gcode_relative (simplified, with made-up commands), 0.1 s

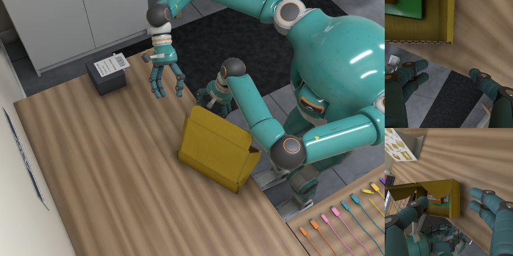R 569 -190 212, 22 69 -69, 44 -70 -56, 65, tips 0 -42 145, 12 40 147, -12 40 147. L 435 -156 75, 18 -18 -97, 44 -87 24, 65, tips 0 42 146, 12 -41 147, -12 -40 147. Base. Camera 898 504 1199, -28 -46 -84, -87 49 2

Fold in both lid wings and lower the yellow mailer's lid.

T1 G91 G1 X-12.7 Y0.6 Z9.2 A0.4 B-2.6 C0.2 S64.7
T2 G91 G1 X3.3 Y2.2 Z-3.0 A0.0 B-0.1 C-0.5 S65.6
